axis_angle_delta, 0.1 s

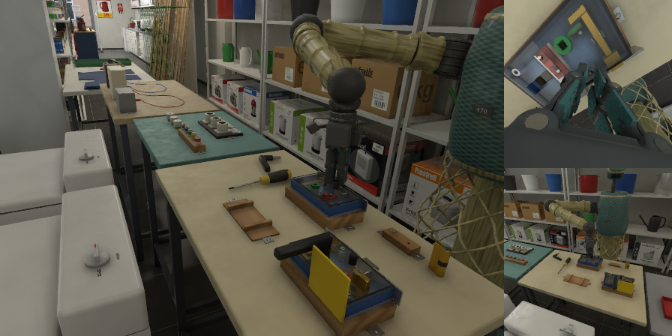R 677 -28 80, 0 2 -100, -79 -61 -1, 13. Camera 1216 625 452, -38 -83 -40, -91 41 2

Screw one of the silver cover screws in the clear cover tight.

position: -0.2 -0.2 0.1; rotation: 0.00 0.00 1.00 13.0; gripper: 2.2
